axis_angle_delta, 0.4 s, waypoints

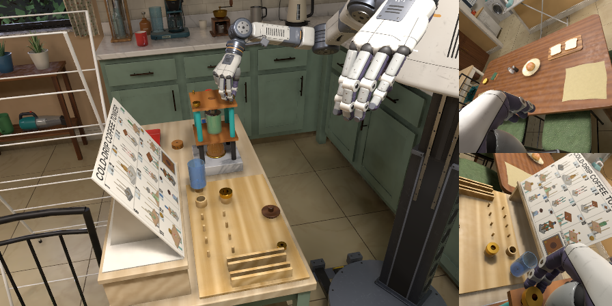R 277 -578 305, 1 0 -100, 94 35 1, 19, tips 15 29 124, 24 62 126, 6 64 125, -10 42 56, -22 42 51. L 539 57 562, 0 0 -100, -100 0 0, 96, tips 15 12 123, 21 -106 124, 4 -106 125, -13 -107 122, -28 -104 102. Base. Camera 999 305 773, -53 -67 -52, -76 64 -5

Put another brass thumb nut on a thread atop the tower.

right position: 0.0 -0.1 -0.8; rotation: -0.38 0.89 -0.25 0.5; gripper: 0.4; thumb: 0.2 1.5 -0.4; index: -0.1 -0.8 -0.3; middle: 0.0 -0.6 -0.2; ring: 0.0 -0.1 0.0; little: 0.1 0.0 0.0
left position: 0.0 0.0 -0.1
base: 0.0 0.0 0.0
